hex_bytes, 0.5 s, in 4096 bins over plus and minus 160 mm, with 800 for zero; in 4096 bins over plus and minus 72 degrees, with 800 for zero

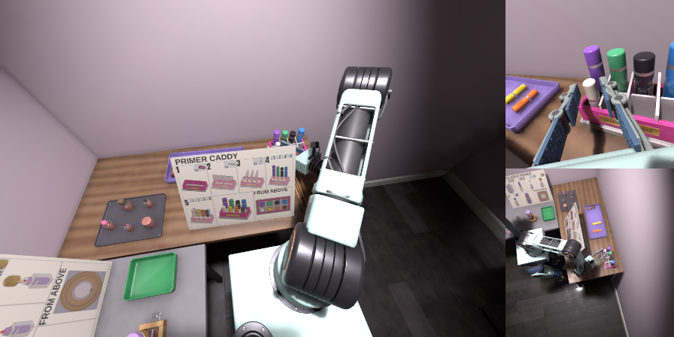R 133 642 591, -62 25 75, 77 1 63, 35. Base. Head -10 54. Camera 735, 0 81 59, 100 0 0

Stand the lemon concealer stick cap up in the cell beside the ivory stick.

BE785567E81A73C672BE6800800800800800
